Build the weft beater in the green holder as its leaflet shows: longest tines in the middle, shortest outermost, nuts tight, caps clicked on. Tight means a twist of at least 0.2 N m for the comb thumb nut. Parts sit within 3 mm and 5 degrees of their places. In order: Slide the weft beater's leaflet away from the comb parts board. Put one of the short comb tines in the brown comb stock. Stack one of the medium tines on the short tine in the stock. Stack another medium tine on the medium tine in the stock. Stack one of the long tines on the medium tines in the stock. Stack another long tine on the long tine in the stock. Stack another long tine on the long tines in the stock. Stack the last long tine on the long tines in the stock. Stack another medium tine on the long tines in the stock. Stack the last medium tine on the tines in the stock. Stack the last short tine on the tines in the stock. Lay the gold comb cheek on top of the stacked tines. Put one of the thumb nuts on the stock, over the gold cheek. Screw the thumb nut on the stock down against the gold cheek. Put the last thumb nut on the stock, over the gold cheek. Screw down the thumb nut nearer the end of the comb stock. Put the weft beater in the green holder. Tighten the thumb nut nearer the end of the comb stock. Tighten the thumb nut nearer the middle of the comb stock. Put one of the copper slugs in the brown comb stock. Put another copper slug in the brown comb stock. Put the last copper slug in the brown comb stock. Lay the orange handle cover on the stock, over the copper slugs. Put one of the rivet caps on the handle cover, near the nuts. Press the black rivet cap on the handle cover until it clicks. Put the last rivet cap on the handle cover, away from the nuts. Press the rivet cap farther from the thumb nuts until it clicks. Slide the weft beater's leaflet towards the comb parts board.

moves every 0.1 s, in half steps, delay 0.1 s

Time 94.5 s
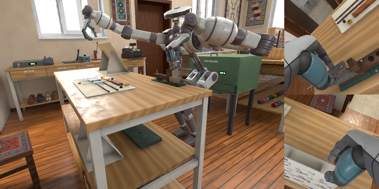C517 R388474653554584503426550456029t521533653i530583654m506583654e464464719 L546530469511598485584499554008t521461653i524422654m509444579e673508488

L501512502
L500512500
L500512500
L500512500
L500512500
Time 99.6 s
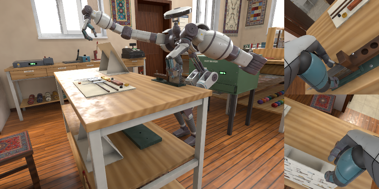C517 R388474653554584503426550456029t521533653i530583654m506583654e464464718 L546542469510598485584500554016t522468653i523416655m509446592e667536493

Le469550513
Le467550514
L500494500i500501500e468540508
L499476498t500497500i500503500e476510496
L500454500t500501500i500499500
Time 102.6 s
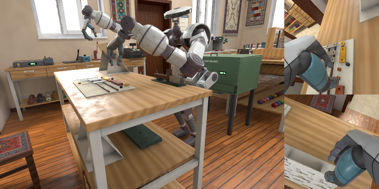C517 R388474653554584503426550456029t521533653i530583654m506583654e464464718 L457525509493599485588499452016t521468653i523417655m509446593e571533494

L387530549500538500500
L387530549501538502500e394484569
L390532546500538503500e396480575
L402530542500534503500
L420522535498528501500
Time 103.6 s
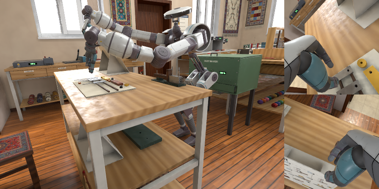C517 R388474653554584503426550456029t521533653i530583654m506583654e464464718 L410538530486599491549499413016t521468653i523417655m509446593e530521522

hold
L500500500500502500500
hold
hold
R500498500 L499500498
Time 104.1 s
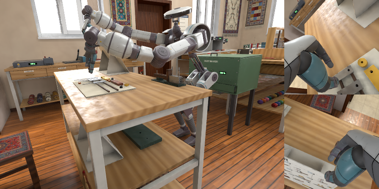C517 R388474653554584503426550456029t521533653i530583654m506583654e464464718 L409538530486599491548499412016t521468653i523417655m509446593e529521522

R500494500
R500488500e500494497 L500502500e504494502
R500482500e500488497 Le507490502
R502476499e502482496 Le507486505
R503474500e502478496 Le507486505
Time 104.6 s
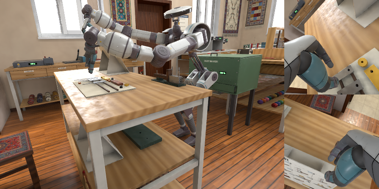C517 R388472653554584503426550456029t521533653i530583654m506583654e464462718 L409538530486599491548499413016t521468653i523417655m509446593e530519523

R500468500e503472495 Le507482505
R500464500e503466495 Le508480506
R500462500e505462493 L500502500e508478509
R500460500e505460493 Le508476509
R500458500e504460492 Le508476509
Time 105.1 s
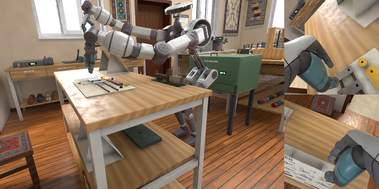C517 R388464653554584503426550456029t521533653i530583654m506583654e465454716 L409538529486599491548499413016t521468653i523417655m509446593e531514524

R500454500e504458492 Le506474508
R500454500e505456491 Le506476508
R500454500e505456491 Le506476508
R500458500e504458492 Le505476509
R499460498e505460493 Le505474509
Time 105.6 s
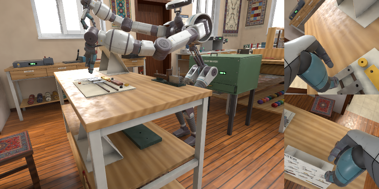C517 R388452654554584503426550456029t521533653i530583654m506583654e466443713 L409538530486599491548499413016t521468653i523417655m509446593e533507526

R499462498e505460493 Le505472509
R500462500e505460493 L500500500e506472511
R500464500e505460496 Le505470512
R500470500e504462499 L500498500e505468512
R499474498e504468499 Le503470513
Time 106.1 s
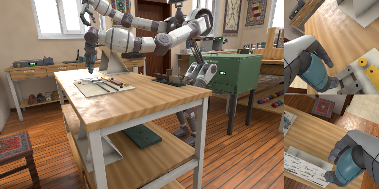C517 R388441653554584503426550456029t521533653i530583654m506583654e467432711 L409538529486599491548499413016t521468653i523417655m509446593e534500529

R497480500e503476497 L498498501e502476509
R497486500e503482497 Le502484506
R498494501
Re500496500 Le501496502
hold
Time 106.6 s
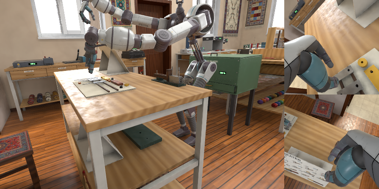C517 R388437653554584503426550456029t521533653i530583654m506583654e468426710 L409538530486599491548499412016t521468653i523417655m509446593e534495531

R500498500
hold
hold
L503514500501498502500
L504530502
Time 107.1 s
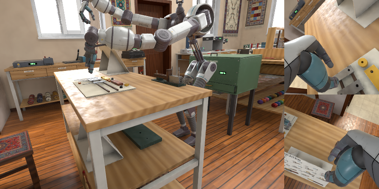C517 R388437653554584503426550456029t521533653i530583654m506583654e468426710 L409538530486599491548499413016t521468653i523417655m509446593e534494531

L503538500
L500528500
L500524500
L500522500
L498518501
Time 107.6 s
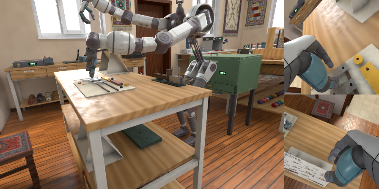C517 R388437653554584503426550456029t521533653i530583654m506583654e468426710 L410546530486599492549500413016t521468653i523417655m509446593e535498532

L500516503
L500510503
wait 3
L500500500
L500502500
L500504500
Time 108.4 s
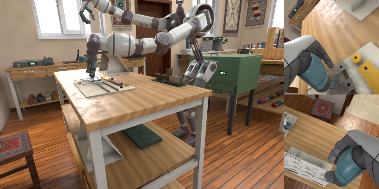C517 R388437653554584503426550456029t521533653i530583654m506583654e468426710 L410549530486599492549500413016t521468653i523417655m509446593e535499533

L500506500
L500500500
hold
hold
hold
hold
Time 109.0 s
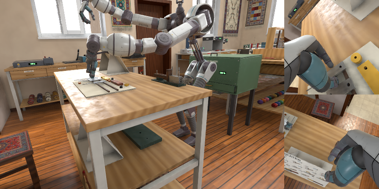C517 R388437653554584503426550456029t521533653i530583654m506583654e468426710 L410549530486599492549500413016t522467653i523417655m509446593e535499533

hold
Lt500499500i500501500
Lt500496500i500504500
L500502500
Lt500496500i500504500
Lt500496500i501504500
Lt500496500i500503500
Lt500498499
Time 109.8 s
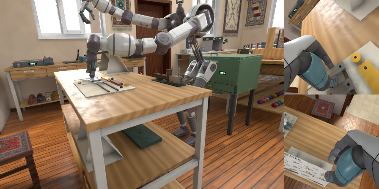C517 R388437653554584503426550456029t521533653i530583654m506583654e468426710 L410549530486599492549500413010t521464653i523421655m509446593e535499533

Lt501493498i501506498m500500497
Lt501488496i502512496m500501496
Lt501487496i502512496m500501496
Lt502487497i502512497m500500496
Lm500500496
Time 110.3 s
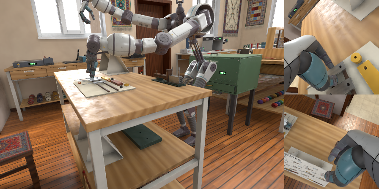C517 R388437653554584503426550456029t521533653i530583654m506583654e468426710 L410549530486599492549500413007t521462652i524423654m509447589e535500533

Lt501492498i501508498m500500496
Lt501493499i500506498m500500496
Lt501495499i500504499m500500496
Lm500500497
Lt502494498i501506498m500499497
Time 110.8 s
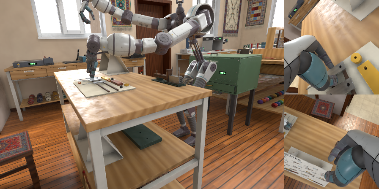C517 R388437653554584503426550456029t521533653i530583654m506583654e468426710 L410549530486599492549500413008t521463653i523423655m509446583e535500533

Lt501493499i501508498
Lm500499498
Lt501492498m500499498
Lt502491498i502509498m500499499
L499498498t502490497i502510497
L499482498i502511497
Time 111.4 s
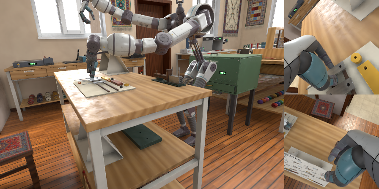C517 R388437653554584503426550456029t521533653i530583654m506583654e468426710 L410549530486599492549500413008t521462653i524423655m509445579e535500533

L503466497t502491498i501509497
L515450493501496502500t501496499i500505499
L533448486500488500500
L559454474500480500500
L582462464502472499500t501493499i501507498
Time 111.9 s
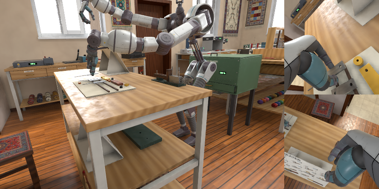C517 R388437653554584503426550456029t521533653i530583654m506583654e468426710 L412541529486599491552500415009t522463653i523422655m509444579e539500528

L601466453503466500500t501492498i501508497
L610464451503462500500t501490498i501509497
L616464449500462500500t501489497i502510497
L616462449502460499500t501488497i502512497
L614466450502460499500t501487497e618512439
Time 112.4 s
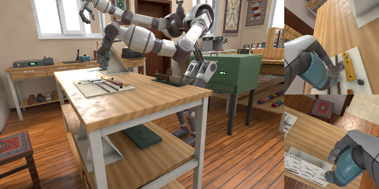C517 R388437653554584503426550456029t521533653i530583654m506583654e468426710 L438531517488598487575500434008t522462653i524423654m509444579e567512510

L614472450502460499500i501513496
L614478447502462499500i502513496
L614480447502462499500
L614484447502460499500
L613486448500460497500
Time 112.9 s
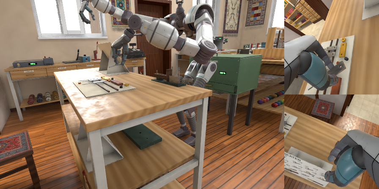C517 R388437653554584503426550456029t521533653i530583654m506583654e468426710 L464525505493598484592501461008t522462653i524423655m509444579e597514496

L613490448500460497500
L613492448500460497500
L613498448500460500500
L613498448499462498500
L611498450500462497500
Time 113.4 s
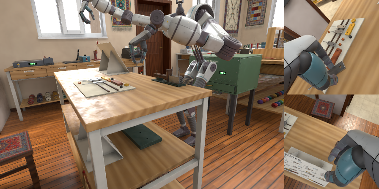C517 R388437653554584503426550456029t521533653i530583654m506583654e468426710 L497522491499599483600501500008t522462653i524423655m509444579e628509490

L607496451500462497500
L595498455500466497500
L585500461499470498500e583464507
L580498462500472500500e561522527
L588500459499470498500e550570545
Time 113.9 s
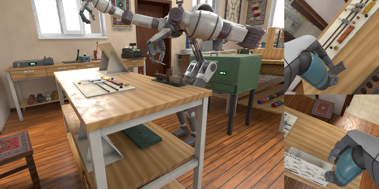C517 R388437653554584503426550456029t521533653i530583654m506583654e468426710 L523521479505599484595501530008t522462653i524423655m509444579e656496488

L592504458500468497500e548566546
L583510462500470497500e545542538
L562516472500478497500
L534526485499488496500
L511526494497496497500
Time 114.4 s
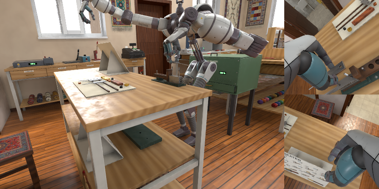C517 R388437653554584503426550456029t521533653i530583654m506583654e468426710 L544523470508599486585501553008t522462653i524423655m509444579e669509499

L502518499
L500508500
hold
hold
Lt502487496
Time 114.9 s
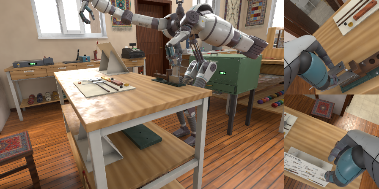C517 R388437653554584503426550456029t521533653i530583654m506583654e468426710 L546526469509598485584500554008t522462653i524423655m509444579e670511500

L498500501499500498500
hold
L498500501496500498500
L500502500
L500502500496500498500
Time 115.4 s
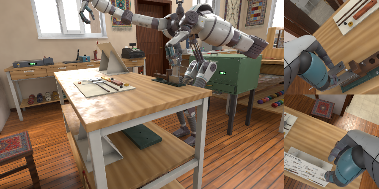C517 R388437653554584503426550456029t521533653i530583654m506583654e468426710 L545526469510598484584500554008t522462653i524423655m509444579e670511500

L498502501496500498500
L500502503496500498500
L500506503497500500500
L500508500
L500510500
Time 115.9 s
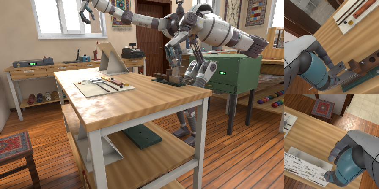C517 R388437653554584503426550456029t521533653i530583654m506583654e468426710 L545527469512597481584501554008t522462653i524423655m509444579e670510500

L500510500
L500512500
L500512500
L500512500
L500510500
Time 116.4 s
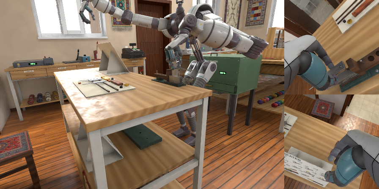C517 R388437653554584503426550456029t521533653i530583654m506583654e468426710 L545530469512597480584501555008t522462653i524423655m509444579e671511501

L500510500
L500512500
L500512500
L500512500
L500510500
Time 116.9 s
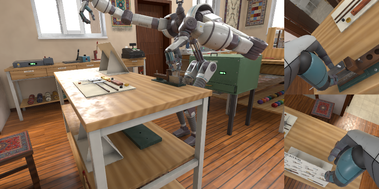C517 R388437653554584503426550456029t521533653i530583654m506583654e468426710 L545533469511597480584501554008t522462653i524423655m509444579e671513502

hold
hold
hold
L500510500
L500520500
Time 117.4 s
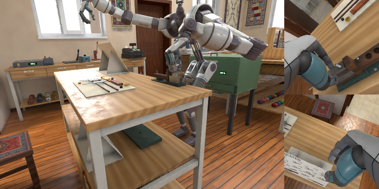C517 R388437653554584503426550456029t521533653i530583654m506583654e468426710 L545535469512597480584501554008t522462653i524423655m509444579e671513502

L501526502
L500526500
L500520500
L500514500
hold
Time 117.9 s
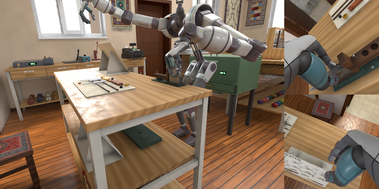C517 R388437653554584503426550456029t521533653i530583654m506583654e468426710 L546540469512597481584501554008t522462653i524423655m509444579e672516504

hold
hold
Lt502490498i501509498
Lt500497499i500503499
Lt500501500i500499500
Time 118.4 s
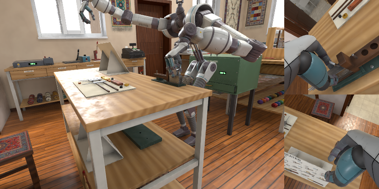C517 R388437653554584503426550456029t521533653i530583654m506583654e468426710 L545541469511597480584501554008t522463653i524423655m509444579e672516504

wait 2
Lt500501500i500499500
Lt500503500i500497500
Lt500505500i499496500
Lt500503500m500501502
Li499498500m500501507
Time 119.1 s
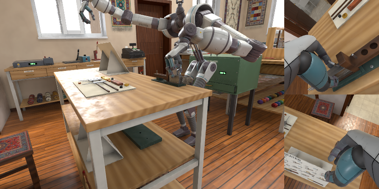C517 R388437653554584503426550456029t521533653i530583654m506583654e468426710 L546541469512597480584501554015t521467653i523419655m509444579e672516504

Lm500502509
Li500499500m500501509
Lm500500503
Lm499500503
Lm499500503
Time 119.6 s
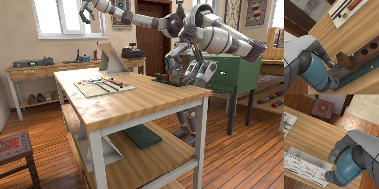C517 R388437653554584503426550456029t521533653i530583654m506583654e468426710 L546541469512597480584501554016t521468653i523416655m509447589e672516504

L500496500
L500482500m500499502
L500460500
L500432497
L499414498
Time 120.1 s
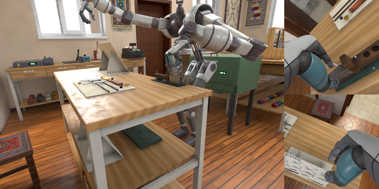C517 R388437653554584503426550456029t521533653i530583654m506583654e468426710 L546536469511597480584501554017t521468653i523416655m508446593e672515503

L488418502500506500500
L474434506500512500500
L446464511502522499500
L422488515503532500500
L410502517503536500500e451454463
